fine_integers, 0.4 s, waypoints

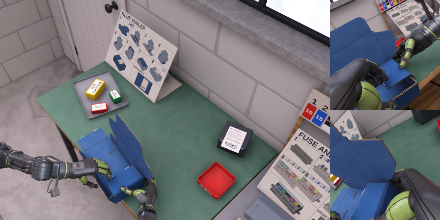R 514 -61 914, -10 92 -38, 98 3 -18, 91, tips 26 -7 124, 21 99 126, 4 99 125, -12 99 121, -28 95 107. L 420 17 936, 30 -32 -90, -88 27 -39, 43, tips 15 -18 124, 20 -75 125, 4 -76 125, -12 -76 122, -28 -78 109. Base. Camera 236 -542 2012, 43 47 -77, 74 -67 0
51416,-6147,91399,-15185,-13863,-8192,9141,2605,-726,12418,2113,9883,12573,406,9947,12513,-1236,9942,12130,-2767,9470,10685,42043,1683,93635,-17285,24512,-6928,4283,1509,-1814,12445,2050,-7546,12503,398,-7649,12530,-1218,-7561,12168,-2789,-7806,10949,0,0,0

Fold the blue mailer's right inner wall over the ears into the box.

51340,-6063,90794,-15185,-14031,-8324,7641,1502,-357,12447,2107,9799,12631,394,9783,12550,-1237,9875,12142,-2768,9475,10682,42439,943,92730,-16847,24077,-7756,4180,1509,-1879,12444,2150,-7578,12503,397,-7618,12530,-1221,-7541,12165,-2781,-7790,10950,2,-4,3
